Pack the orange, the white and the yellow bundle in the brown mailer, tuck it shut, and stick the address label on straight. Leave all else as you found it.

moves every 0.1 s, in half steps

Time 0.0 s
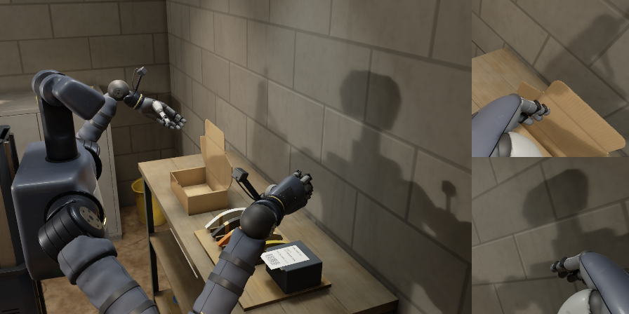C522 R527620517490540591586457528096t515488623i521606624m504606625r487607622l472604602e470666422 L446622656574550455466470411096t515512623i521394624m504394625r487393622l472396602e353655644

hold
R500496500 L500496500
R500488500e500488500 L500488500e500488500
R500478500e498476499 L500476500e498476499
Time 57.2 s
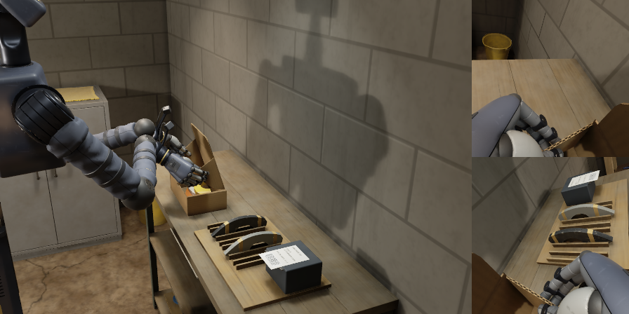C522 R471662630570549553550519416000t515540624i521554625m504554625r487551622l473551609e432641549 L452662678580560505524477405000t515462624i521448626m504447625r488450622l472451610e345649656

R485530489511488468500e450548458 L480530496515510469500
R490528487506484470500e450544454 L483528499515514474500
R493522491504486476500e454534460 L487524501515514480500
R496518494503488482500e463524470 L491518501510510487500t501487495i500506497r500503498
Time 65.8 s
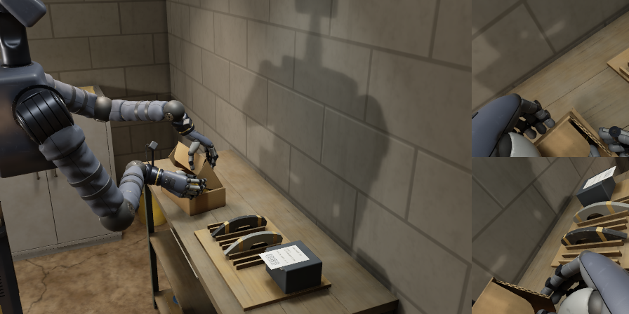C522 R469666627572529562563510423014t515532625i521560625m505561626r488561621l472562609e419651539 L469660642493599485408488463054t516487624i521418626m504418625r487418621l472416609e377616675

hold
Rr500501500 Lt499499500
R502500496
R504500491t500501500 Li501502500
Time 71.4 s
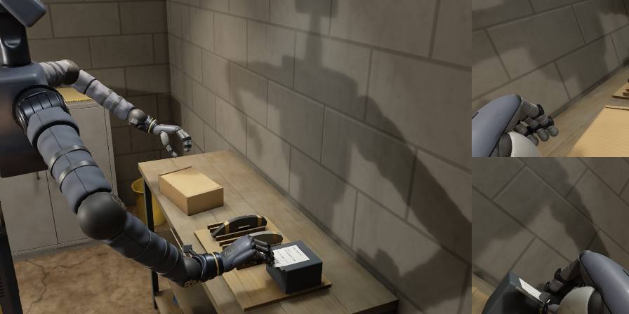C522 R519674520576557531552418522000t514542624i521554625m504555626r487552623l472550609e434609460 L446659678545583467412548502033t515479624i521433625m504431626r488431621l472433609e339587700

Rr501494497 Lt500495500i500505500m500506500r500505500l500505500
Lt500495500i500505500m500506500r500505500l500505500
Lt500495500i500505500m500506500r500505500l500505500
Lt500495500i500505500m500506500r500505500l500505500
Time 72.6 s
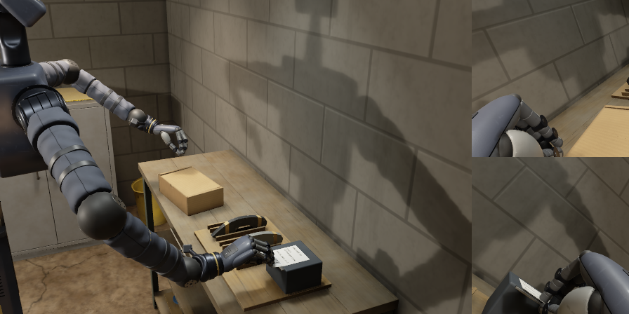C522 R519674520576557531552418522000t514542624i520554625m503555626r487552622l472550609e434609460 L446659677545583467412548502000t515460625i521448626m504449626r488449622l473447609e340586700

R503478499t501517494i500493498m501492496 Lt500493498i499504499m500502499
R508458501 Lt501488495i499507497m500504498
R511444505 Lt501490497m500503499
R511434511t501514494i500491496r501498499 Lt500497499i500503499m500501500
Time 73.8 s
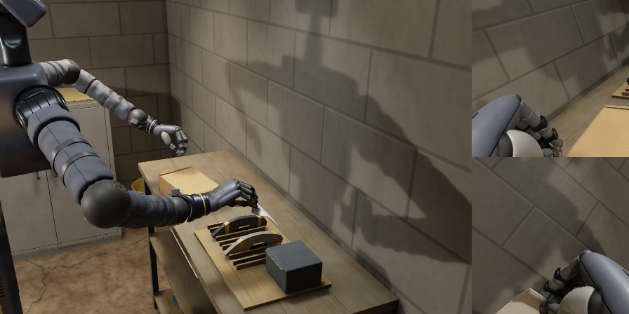C522 R508647551575557534552418524000t515543624i522554625m504553625r488548621l472550609e437602459 L446659677545583467412548502000t515459624i521449626m504451625r488449622l473447609e340586700

R449504598502496501500t500514495m501493497r500499500e513564542
R446504599502494501500
R448504600500494500500
R449506598500496500500
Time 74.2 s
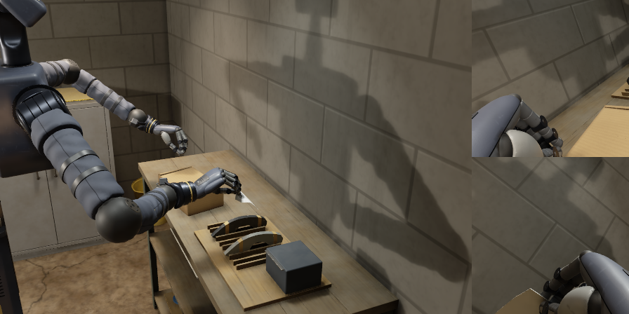C522 R496648572573557536552418525000t515543624i522554625m504553625r488547621l472550609e439617469 L446659677545583467412548502000t515459624i521449626m504451625r488449622l473447609e340586700

R449506598500496500500
R449504598500494500500e506560574
R449504598e507554578
R447504597500496500500e500554584
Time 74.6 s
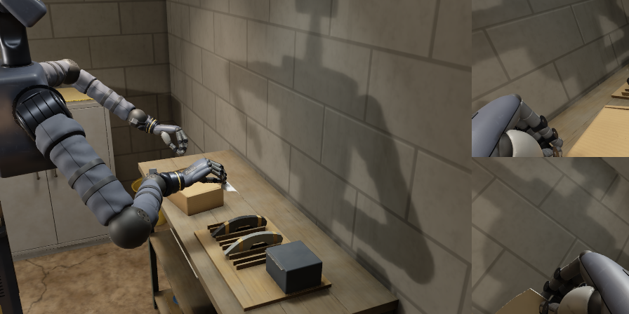C522 R485649594572557538551418526000t515543624i522554625m504553625r488547621l472550609e440631486 L446659677545583467412548502000t515459624i521449626m504451625r488449622l473447609e340586700

R447504597500496500500e493550586
R449504598500494500500e490544589
R449506598e489540591
R450506596500496500500e484534593
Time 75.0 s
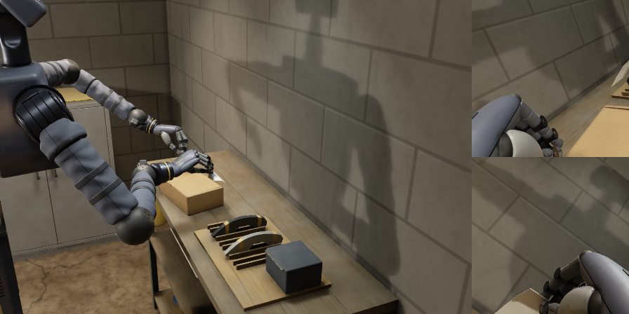C522 R474650615571557541550418528000t515543624i522554625m504553625r488547621l472550609e438641505 L446659677545583467412548502000t515459624i521449626m504451625r488449622l473447609e340586700

R449504598500494500500e481528594
R449504598e479520593
R447504597500496500500e475516593
R448502595500494500500e471510592
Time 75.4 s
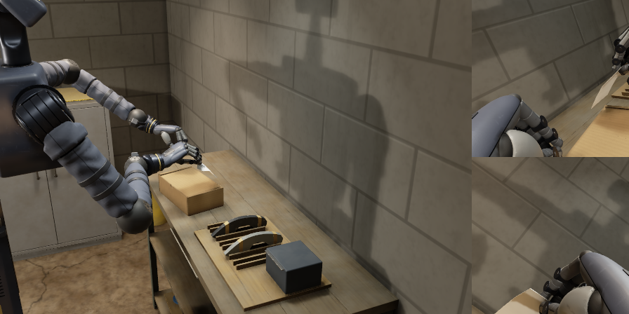C522 R464651634570557542549418530000t515543624i522554625m504553625r488547621l472550609e433646526 L446659677545583467412548502000t515459624i521449626m504451625r488449622l473447609e340586700

R449504594t499513495m500492496e470504589
R456504581500496500500
R468502563
R480502537
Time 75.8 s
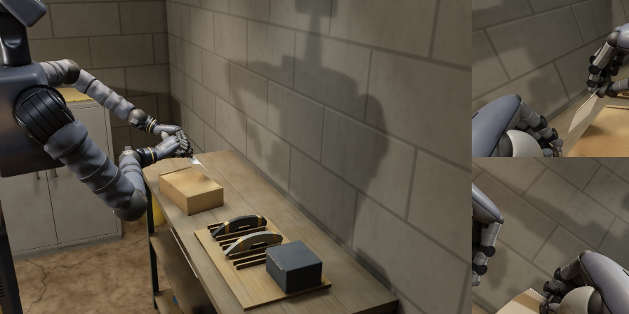C522 R455651652569557544548418531000t515543624i522554625m503553625r488547621l472550609e427646543 L446659678545583467412548502000t515459624i521449626m504451625r488449622l473447609e340586700

R492500514501498503500
hold
hold
hold
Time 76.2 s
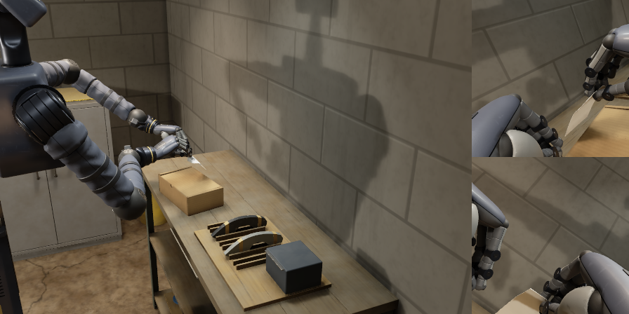C522 R454651654568558545549418531000t515543624i522554625m503553625r488547621l472550609e426646545 L446659677545583467412548502000t515459624i521449626m504451625r488449622l473447609e340586700

hold
R497516497493498495500
R492532494489496491500 L502502496500502500500
R489542491488496493500 L512508481500504500500
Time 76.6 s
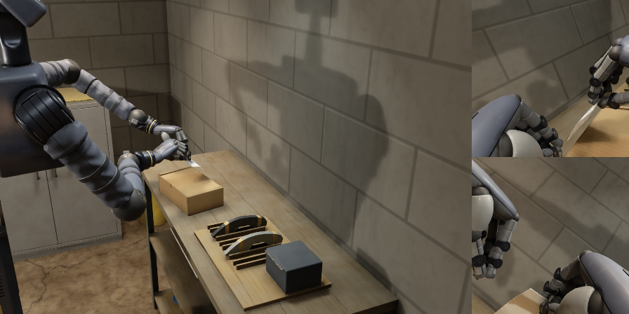C522 R453656653570557543545418536000t515543624i522554625m503553625r488547621l472550609e426646544 L447659677544583467412548503000t515459624i521449626m504451625r488449622l473447609e340586700

R487542490490498494500m501492495r500499500 L524518467500508500500
R484542487e495506491 L536530448500512500500
R482540486 L545534436500514500500
R481540488 L549536434500514500500
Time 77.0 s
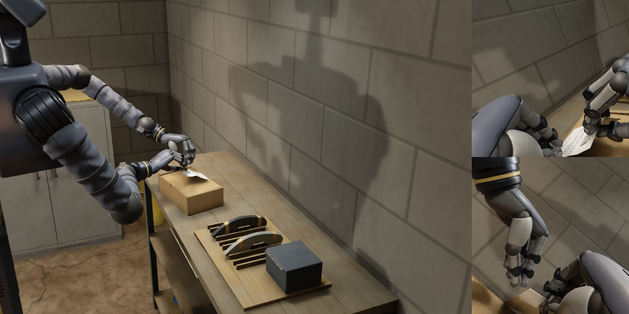C522 R449665651571557541543419539000t515543624i522554625m503552625r488546621l472550609e424648542 L455666665541583463413548511000t515459624i521449626m504451625r488449622l473447609e350591697

R483540489 L544534440500512500500
R487538490 L528534458500508500500
R490534494 L515530478
R494520498 L505528493
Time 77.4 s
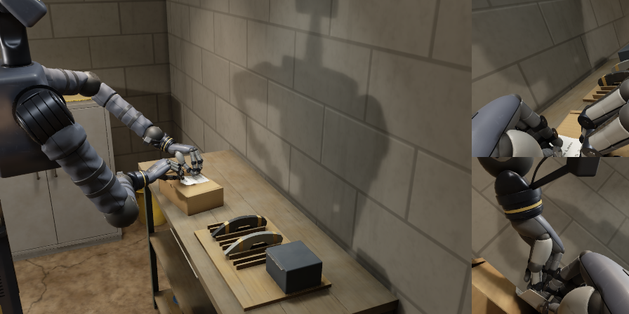C522 R446673649571557541543419539000t515543624i522554625m503552625r488547621l472550609e421650541 L461673657539583461413548515000t515459624i521449626m504451625r488449622l473447609e360597693

Rt500510497i499493498m501494497 L501524498
R499500502t500503499i500498499m500498499 L499514502
R501496503t500499500i500501500m500501500r500500499l500501500 L500506500
R503496503t500498500i500503500m500503500r500502500l500503500 Lt501491497i499506498m500501499
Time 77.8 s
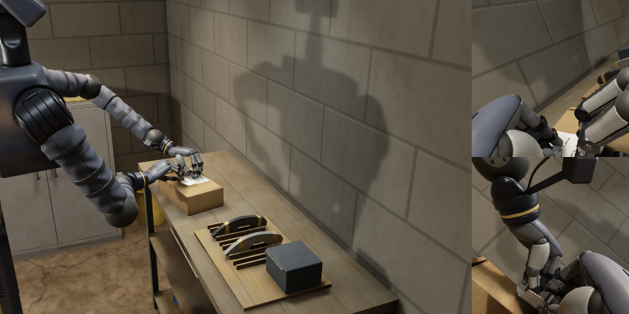C522 R446672649571557541543419540000t514541625i522555625m503553625r488548621l472551609e421650541 L461675657540583461414548515000t515459624i521449626m504451625r488449621l473447609e361599692

R503496503t500497500i500504500m500504500r500503500l500504500 Lt502485494i499510496m500503498
Rt500496500i500505500m500505500r500504500l500505500 Lt502484494
R500498500t501491499i500505500m500506500r500509500l500509500
R498498499t501491499i500503500l500508500
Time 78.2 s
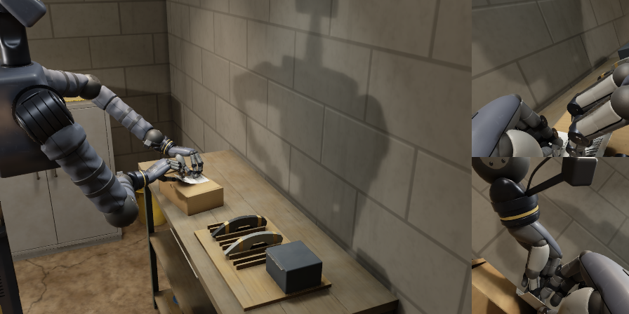C522 R446672649571557542543419539011t514534624i522560625m504559625r488555621l473559609e421650542 L461675657540583461414548515000t515456623i522449626m504451625r488449621l473447609e361599692

R497500497t501492499r500509500l500507500
hold
R497500497
R496500498 Lt502490496i499508497
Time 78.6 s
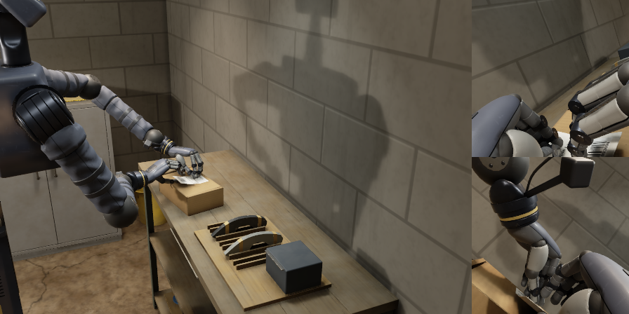C522 R446672649571557542543419539017t515529623i522561625m504561625r488562621l473564609e421650541 L461675657540583461414548515000t515456623i522449626m504451625r488449622l473447609e361599692

Rt500502501 Lt501499499i499503499m501500500
R498502499t500503501 Lt500500499i499502499
R499502497t500503501
R499500497t500502500 Lt500498499i500502499
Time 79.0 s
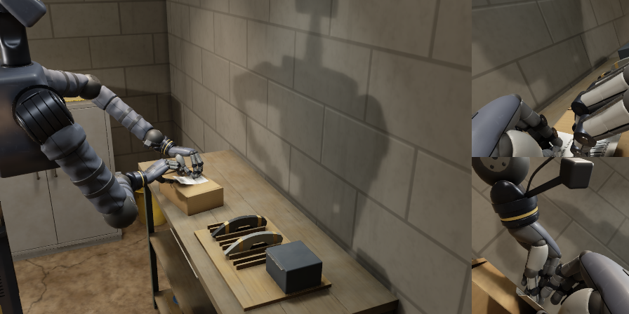C522 R445672648571557541543419539015t515531625i522561625m504561625r488562621l473564609e421650541 L461675657540583461414548515000t515459623i521449626m505451625r488449622l473447609e361599692

R499500497 Lm499500500
R496500498
hold
R498500499
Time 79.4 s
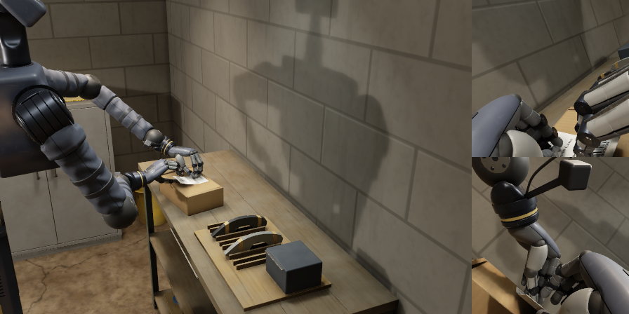C522 R445672648571557541543419539014t515532624i522561625m504561625r488562621l473564609e420650541 L461675657540583461414548515000t515459623i521449626m504451625r488449622l473447609e361599692

R499500497
Li500503499
R500500500
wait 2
R500500500
R498500499
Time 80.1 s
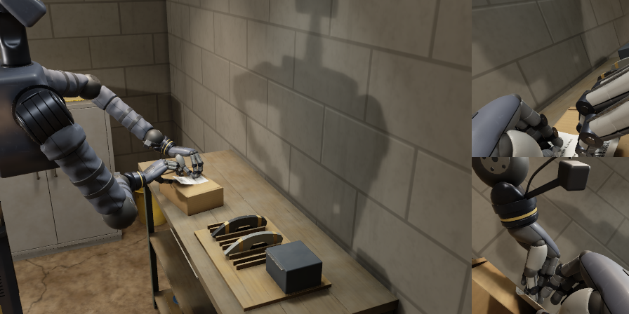C522 R444672648571557541543419539014t515532624i522561625m504561625r488562621l473564609e420650540 L461675657540583461414548515000t515459623i522449625m504451625r488449622l473447609e361599692

R496500498 Lt501497500i499503499
R493500495t500504500i499498500m500497500r500497500l500496500
R485498485499498502500t500505500i499497500m500496500r500496500l500495500
R476498475500494506500i500497500r500496500l500495500e508504471
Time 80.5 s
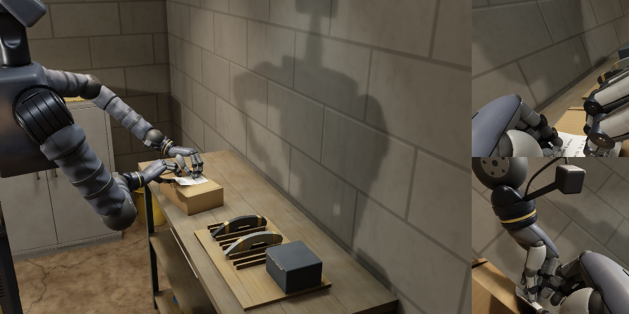C522 R442672646570558542543419540009t515535624i521559625m504559625r488559621l473561609e420651539 L461675657540583461414548515000t515458624i521449626m504450625r488449622l473447609e361599692

R491494468498488514500t500504500i500496500m500496500r500496500l500495500
R514492467497482523500t500504500m500496500r500496500l500495500
R525490465498478527500t499504500i500496500m500496500r500496500l500495500 L503494503499498502500
R528490464497476529500t499504500i500496500m500496500r500496500 L508486507499494502500
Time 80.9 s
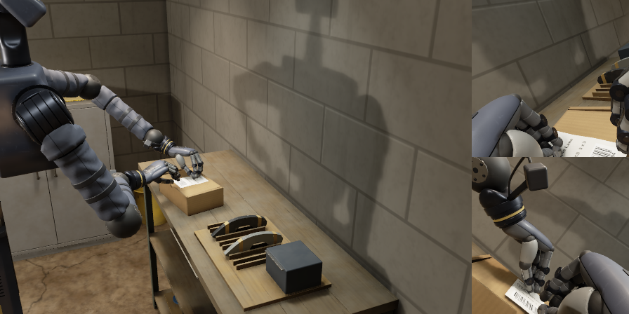C522 R443671639555568549549427547000t515540624i521555625m504554625r488555621l473555609e427650526 L461675657539583461413548515000t515458624i521449626m504450625r488449622l473447609e360599692

R536494471497476529500t500504500i500496500m500497500r500496500 L513486510500486500500
R541498478497474529500t500502499i500499500m501500500e562456448 L513496512500480500500i500503499
R548504483497474529500t501507498i500497499m501499500e564450455 L507510509500484500500
R551508486497476529500t501512496i499494498m500497499e560446464 L504518506500492500500
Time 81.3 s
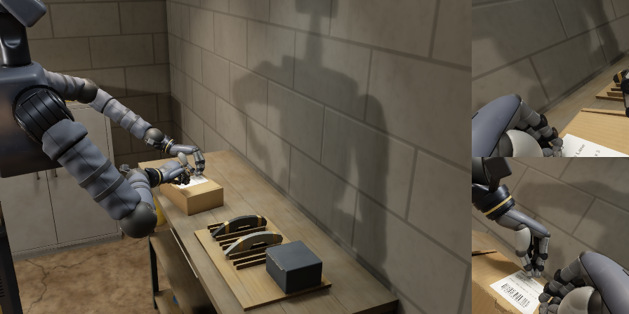C522 R450671634529579555554439559000t515542624i521553625m504552625r488551621l473553609e440641514 L463674660543583466412548505000t515458624i522449626m504450625r488449622l473447609e356604692

R552510489497478529500t501512496m500497499 L503514503500496500500
R549510490498478527500t501503499i500498499m500499500
R535520493499484519500
R521526496500492511500t501503499 L496506498
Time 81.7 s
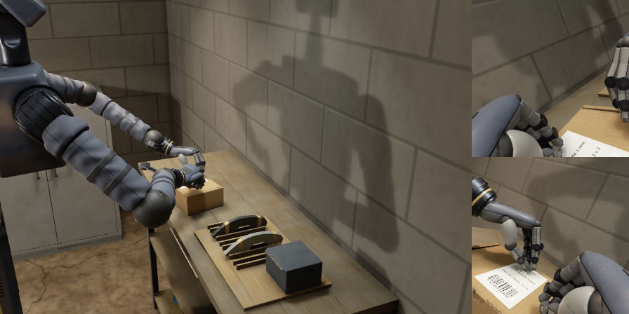C522 R459674632506583556555450568000t515544624i521554625m504551625r488551621l473553609e449631510 L464675660544583466412548503000t515458624i522449626m504450625r488450621l473447609e356606691

R507520499500496506500 L482508486500494500500
L466508473500490500500
L455508468499490502500t501495498i499505498m500501499
L454508470499488502500t501494498
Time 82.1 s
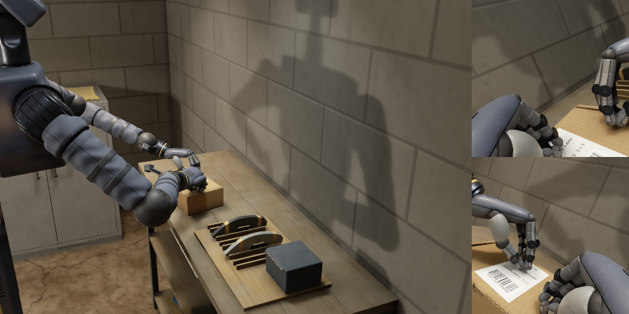C522 R460675632503583556554452569000t515544624i521554625m504551625r488550621l473553609e450631510 L459675656546583469413548500000t515458624i522449626m504450625r487445623l473447609e343619688

L454508470499488502500t501493497i499506498m501502499r501504498e418586447
L448508468499486502500t501492497e420576441
L463498470500482500500t501492497i499507497
L490480481498478499500t502491497m500502499
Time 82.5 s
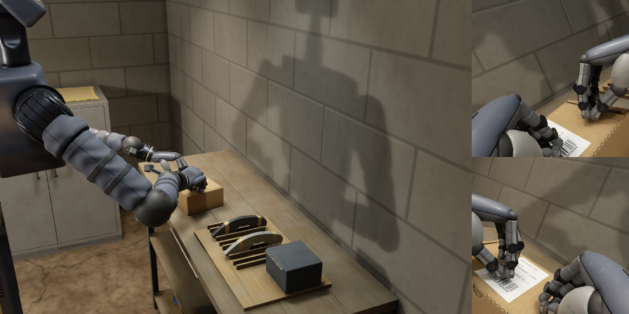C522 R460675632503583556554452569000t515544624i521554625m504551625r488550621l473553609e450631510 L448675649549583475413548489000t515457623i521449626m505451625r488448621l473447609e327636675

L530472500498480499500t502490496i499508497
L571480516500488500500t502489496m500503499
L586494522t502492497i499507497m500502499
L578504521t501500500i499503499m500501500r500499500
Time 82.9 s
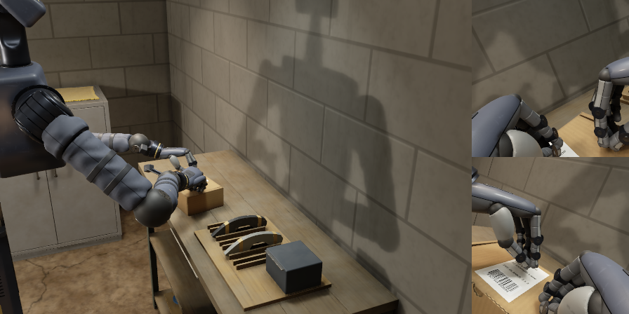C522 R460675632503583556554452569000t515544624i521554625m504551625r488550621l473553609e450631510 L460671651552583479414548481000t515457623i522449626m504451625r488449621l473447609e336642669

L554514516i499502499m499500500
L529522510t500499499i500502499m500501500
R500508500 L509522504m501500500r500499500
L502512501m501500500
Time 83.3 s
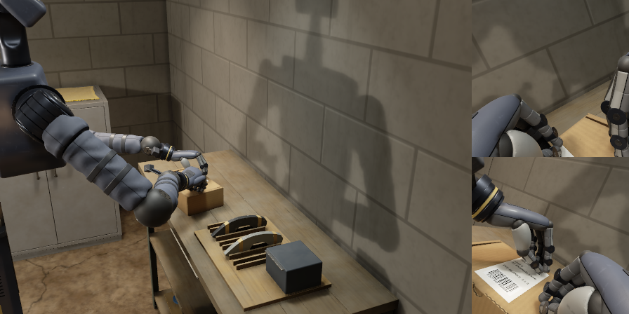C522 R460675632503583556554452569000t515544624i521554625m504551625r488550621l473553609e450631510 L468675654552583479414548481000t514458623i522449625m504451625r488448621l473447609e344641669

L493506495
L477504486r500499500
L462506476
L456506471
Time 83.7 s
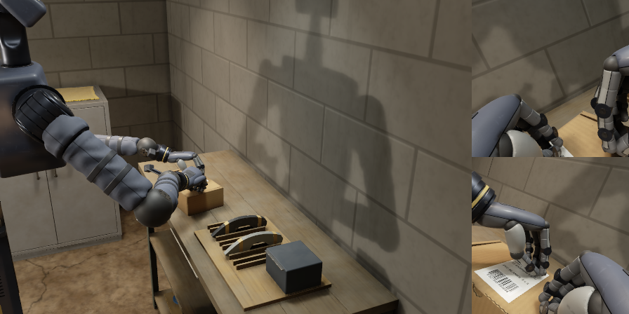C522 R460675632503583556554452569000t515544624i521554625m504551625r488550621l473553609e450631510 L464675651552583479415549481000t514458623i522449625m505450625r488447621l473447609e339643667

L452506470r500499500
L452506470t501498500
L456506471i499503499
L460506475r500499500
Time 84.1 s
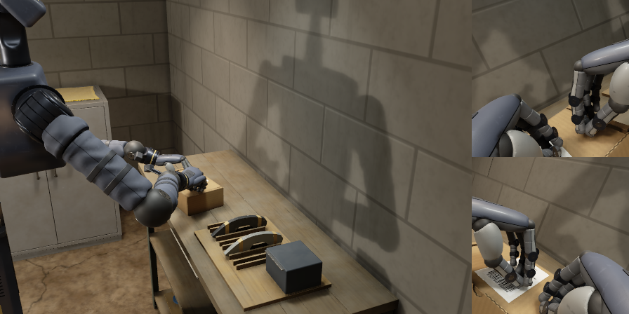C522 R460675632503583556554452569000t515544624i521554625m504551625r488550621l473553609e450631510 L454676644552583479415549481000t514458623i522449625m505449626r488446621l473447609e329647662

L473506482t501492498i499506498m500503499
L486506492499500502500t502486495i499509496m500505497r500501500
Li499510496r500501500
Lt503486494
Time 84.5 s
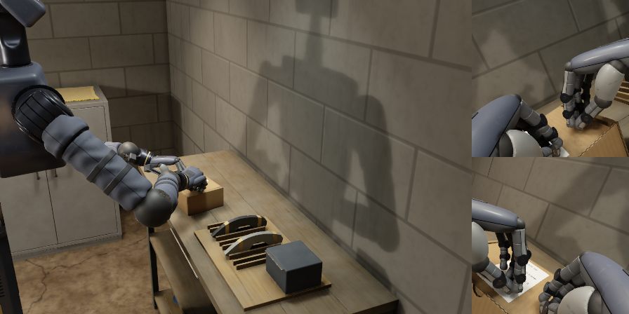C522 R460675632503583556554452569000t515544624i521554625m504551625r488550621l473553609e450631510 L450676642552583479415548481000t514456623i522449625m504449625r488447621l473447609e326647661

Lt503487495r500501500
R502498496t500499500i500501500m500503500r499504502l499503501 L497492503m500505498
R504480491t500484502i500514502m500515502r498518503l495516503 L490470509
R509458478t500468501i500528501m500535502r498532502l498528502 L476450527t502492497i499506498m500501499r500497501l499497501
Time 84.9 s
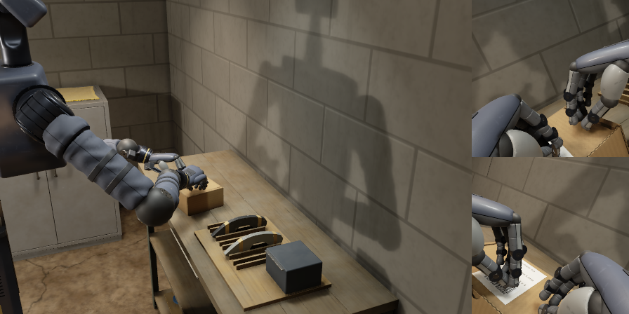C522 R461672631503583556555452569012t515535625i521562627m504561627r486562624l469564612e451630509 L449672644551583479414548481000t514455623i522449626m504450625r488447621l473447609e325647662

R514444456t500465500i499529500m500533499r500531499l500527499 L457444552t501511501i500489501m500489501r499486502l497485503
R518442440i500521498r502519498l502518498e524444441 L442448567t501529503i501471502m499472502r499474502l498473502
R522444431r502510498l502511497 L439452575t501535502i502468501m499468501r500472500l500470499
R524448430t500496499i500504499l502505499 L441456575t500530500i499479499m501479499r501482499l501481497
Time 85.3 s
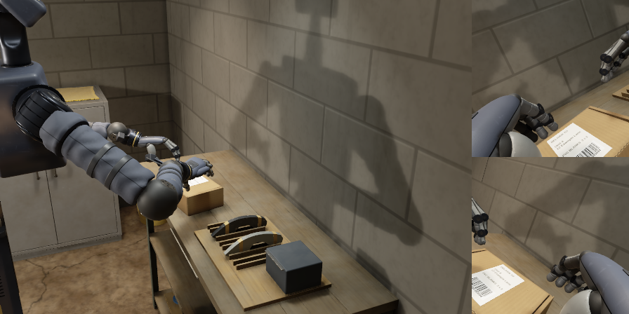C522 R465660617503583556555452568068t515506625i521588625m504589625r488589622l471589609e455619496 L437661659551583479414548481050t515484626i523420627m503421627r487419623l471417611e314634675

R525452433l502504499 L441456575i498487498m501486499r501489499l502488497
R522458442l501502499 L447462565m501492499r500493499
R514468454 L460470551
R509482473 L476482533
